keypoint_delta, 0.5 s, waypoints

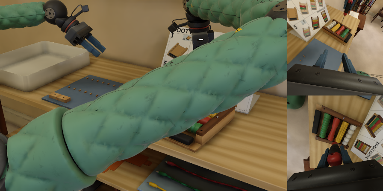R 190 374 986, 13 99 0, 10 -2 99, 33. L -164 363 1111, 75 64 -19, -24 0 -97, 46. Base. Camera 611, 0 44 90, 100 0 0

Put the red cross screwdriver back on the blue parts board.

R442503508529496562500497492 L500500500 B500500500
